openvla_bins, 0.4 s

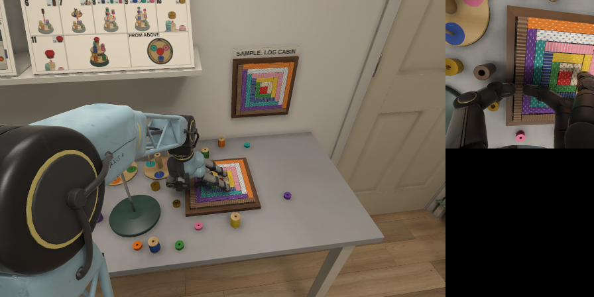R -103 131 876, 5 64 76, 99 -14 5, 11, tips 0 -19 158, 30 114 165, 0 15 160, -30 114 165. Camera 679, 1 -78 -63

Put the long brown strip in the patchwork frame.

128 116 118 128 127 129 27 128 127 128 128 135 123 128 130 128 128 135 123
